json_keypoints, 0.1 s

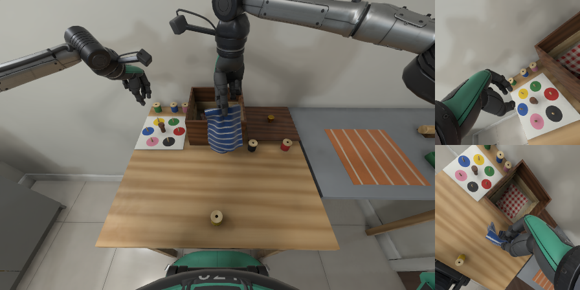R 473 -18 214, -60 -8 -80, 79 9 -60, 0, tips 15 37 125, 24 49 125, 7 50 126, -10 43 56, -22 42 51. L 597 247 165, 0 0 -100, -100 1 0, 22, tips 15 -29 125, 24 -65 126, 6 -65 125, -10 -40 66, -21 -39 59. Base. Head 0 45. Camera 130 1 499, 62 0 -78, 0 -100 0
{"right": {"points": [544.6, -8.8, 309.2, 464.8, -19.2, 219.7, 480.6, -17.4, 207.6], "thumb": [15.0, 37.5, 124.9], "index": [24.2, 48.7, 124.9], "middle": [7.1, 49.6, 125.6], "ring": [-10.0, 43.4, 55.8], "little": [-22.0, 41.9, 50.6]}, "left": {"points": [596.7, 247.4, 284.5, 575.9, 247.4, 164.5, 617.7, 247.1, 164.6], "thumb": [15.0, -28.6, 124.7], "index": [24.1, -65.2, 125.5], "middle": [6.2, -65.5, 125.2], "ring": [-9.5, -39.9, 65.7], "little": [-21.1, -39.4, 59.0]}, "base": [0.0, 0.0, 0.000], "head": [-0.002, 0.785]}

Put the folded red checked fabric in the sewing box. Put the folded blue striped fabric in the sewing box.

{"right": {"points": [545.0, 5.6, 308.8, 464.5, 4.4, 219.3, 480.4, 4.5, 207.2], "thumb": [16.1, 52.2, 119.7], "index": [21.7, 41.9, 122.0], "middle": [5.9, 42.8, 122.1], "ring": [-10.2, 43.1, 55.5], "little": [-21.5, 41.7, 50.8]}, "left": {"points": [595.4, 258.8, 284.0, 573.7, 258.7, 164.1, 615.4, 258.8, 163.8], "thumb": [14.8, -28.3, 124.4], "index": [23.3, -64.6, 125.5], "middle": [6.3, -65.4, 125.2], "ring": [-9.5, -39.8, 65.7], "little": [-20.9, -39.5, 59.1]}, "base": [0.2, 0.0, 0.000], "head": [-0.002, 0.784]}
